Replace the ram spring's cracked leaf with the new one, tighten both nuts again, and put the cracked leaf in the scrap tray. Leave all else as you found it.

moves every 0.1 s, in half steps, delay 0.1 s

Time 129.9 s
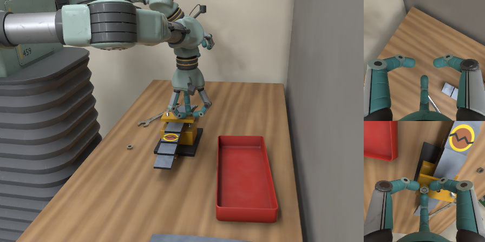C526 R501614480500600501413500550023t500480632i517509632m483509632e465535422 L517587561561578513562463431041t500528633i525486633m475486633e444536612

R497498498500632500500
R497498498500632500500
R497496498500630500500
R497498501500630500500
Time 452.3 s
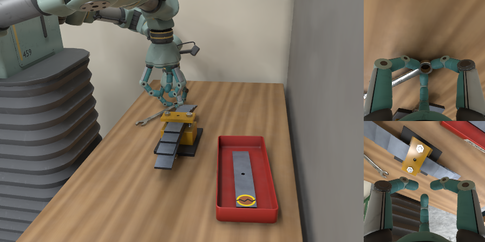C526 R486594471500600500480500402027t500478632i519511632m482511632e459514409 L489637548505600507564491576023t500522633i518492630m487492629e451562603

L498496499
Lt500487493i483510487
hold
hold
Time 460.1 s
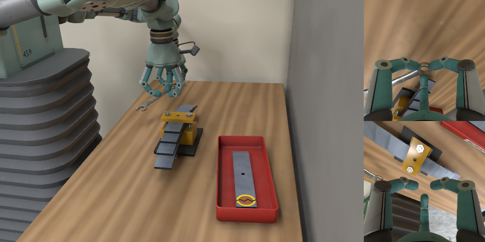C526 R486594471500600500480500402027t500478632i519511632m482511632e459514409 L489614548506600507561491578023t500520630i516490630m484490630e452554605

L514414468499472502500
L515438462499466502500
L516466460500464500500
L518484462500464500500
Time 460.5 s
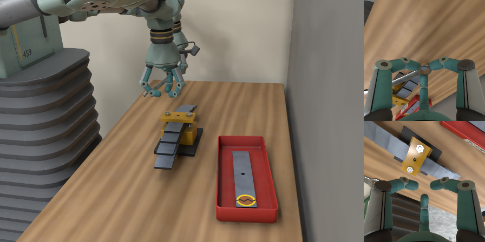C526 R486594471500600500480500402027t500478632i519511632m482511632e459514409 L492600543504600508546491588023t500520630i516490630m484490630e458549601

L515496467500466500500
L511502472500472500500
L508512477500478500500
L506520483498484499500
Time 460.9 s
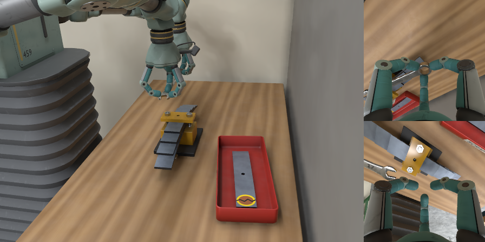C526 R486594471500600500480500402027t500478632i519511632m482511632e459514409 L495600537503600509528491595023t500520630i516490630m484490630e463549595

L503522488498490499500t500490495i484510487m516510487
L501516491498494499500
hold
hold
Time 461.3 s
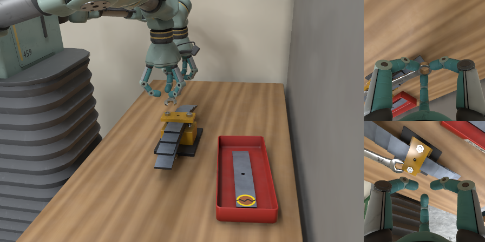C526 R486594471500600500480500402027t500478632i519511632m482511632e459514409 L496604535502600509522491597023t500520630i516490630m483490630e465553593

hold
L498506499499502502500
L498514499499504502500
L498524499499506502500
L498528499
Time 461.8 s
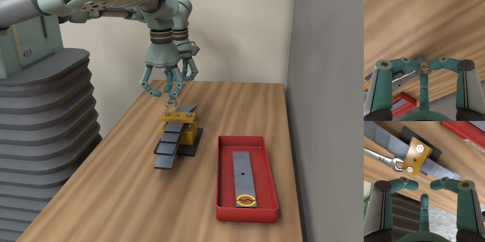C526 R486594471500600500480500402027t500478632i519511632m482511632e459513409 L496606535502600509523491597023t500520630i516490630m483490630e465554593

L498524499
L498516499
hold
hold
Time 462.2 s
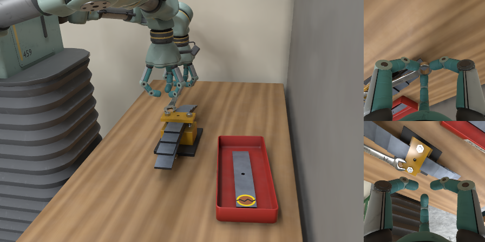C526 R486594471500600500480500402027t500478632i519511632m482511632e459514409 L497610535501600509525491597023t500520630i516490630m483490630e464556592

hold
L497496498
L492496497
L488496497500498500500
L485496497500496500500m517510486
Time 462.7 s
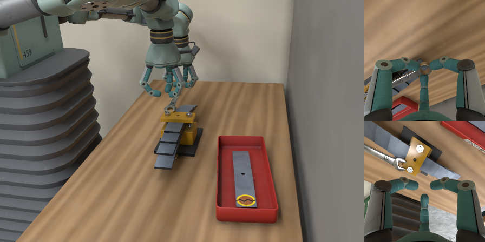C526 R486594471500600500480500402027t500478632i519511632m482511632e459514409 L496611535502600508525491597023t500520631i516490630m483490630e464556593

L482498498
L482498498500496500500
L488498497
L494498494
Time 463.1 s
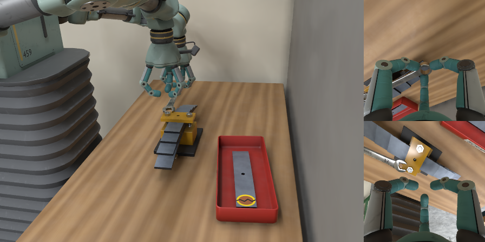C526 R486594471500600500480500402027t500478632i519511632m482511632e459514409 L494611535501600509522491597023t500520631i516490630m483490630e463557593

L497498493
L497498493
L499498494
L498496492
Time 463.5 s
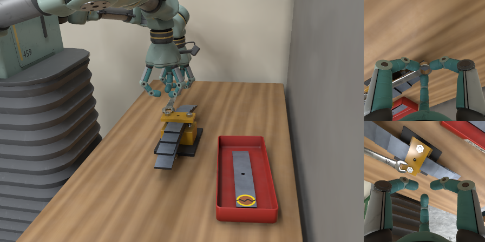C526 R486594471500600500480500402027t500478632i519511632m482511632e459514409 L494611534501600509522491597023t500520631i516490630m483490630e464557593

L498496492
L498496492
L494496494500498500500
L489496495500494500500
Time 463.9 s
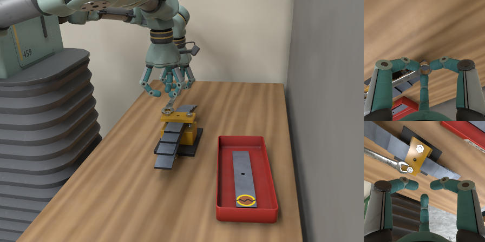C526 R486594471500600500480500402027t500478632i519511632m482511632e459514409 L494611533501600509522491597023t500520631i516490630m484490630e464557592

L485496497500492500500
L484496499500490500500
L484496499500490500500
L482496498500490500500
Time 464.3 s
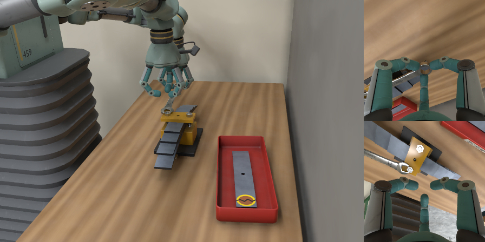C526 R486594471500600500480500402027t500478632i519511632m482511632e459514409 L492611533501600509517491598023t500521631i516490630m484490630e464558592

L482498498500490500500
L483498496500490500500
L483496496500492500500
L484496495500492500500
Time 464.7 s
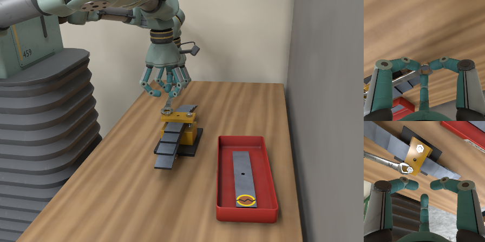C526 R486594471500600500480500402027t500478632i519511632m482511632e459514409 L489611533500600509511491599023t500521631i516490630m484490630e464558592

L487496494500492500500
L489498491
L494496487500496500500
L497496486
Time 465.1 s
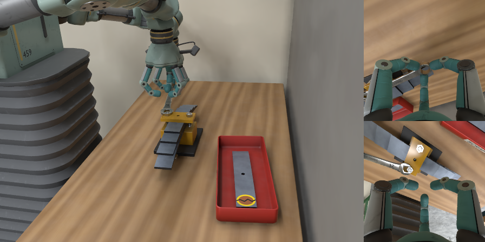C526 R486594471500600500480500402027t500478632i519511632m482511632e459514409 L487611532500600509507491599023t500521631i516490630m484490630e464559592

L500496486
L499498487
L499498490
hold
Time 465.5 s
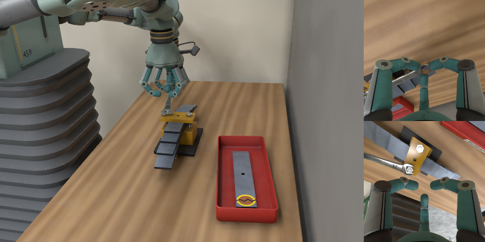C526 R486594471500600500480500402027t500478632i519511632m482511632e459514409 L487611529500600509507491599023t500521631i516490630m484490630e465560590

hold
hold
L505494496498504499500
L514494497498510499500
L525494495500516500500
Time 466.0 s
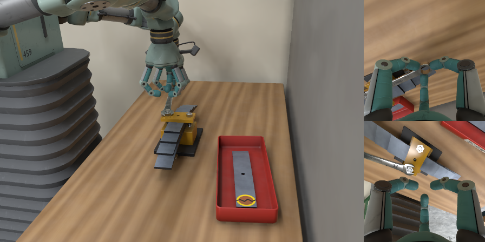C526 R486594472500600500480500402027t500478632i519511632m482511632e459514409 L488611529500600509507491599023t500521631i516491630m484490630e465560590

L530494494500520500500t500490495i483509486m517509485
L534494491500524500500
L538494489498526499500
L542496487500528500500
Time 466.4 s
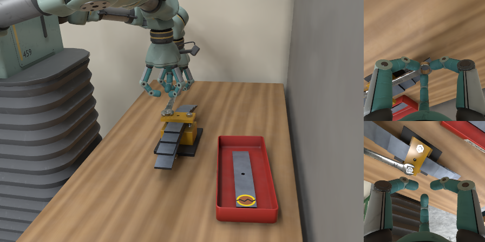C526 R486594471500600500480500402027t500478632i519511632m482511632e459514409 L493611529500600509518491598023t500521631i516491630m484490630e467558588

L543496485500528500500
L543496482501528498500
L540496483499528497500
L539494480498528499500
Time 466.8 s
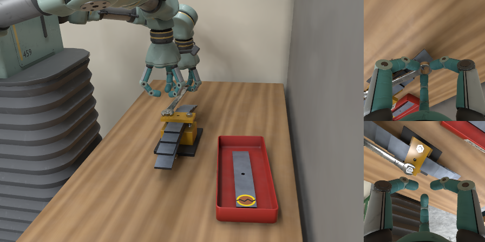C526 R486594471500600500480500402027t500478632i519511632m482511632e459514409 L501611527502600509535491593023t500521631i516491630m484490630e470556585

L538496479498528499500
L533496479500526500500
L528496480501522498500
L516496487500514500500
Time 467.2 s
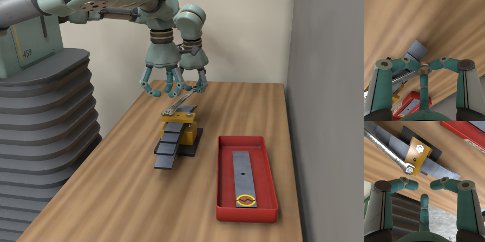C526 R486594471500600500480500402027t500478632i519511632m482511632e459514409 L508611523503600508550492586023t500521631i516491630m484490630e473555581

hold
hold
hold
hold
L501496496498502499500
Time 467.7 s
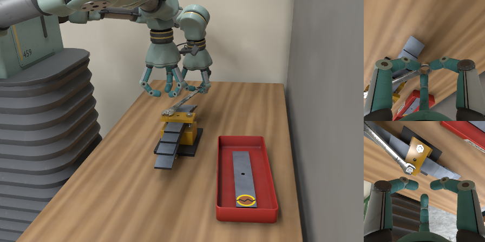C526 R486594471500600500480500402027t500478632i519511632m482511632e459513409 L510611522504600508556492583023t500521631i516491630m484490630e474554579

L504496493500504500500
L508496491500508500500
L509494489500508500500
L509496489500508500500
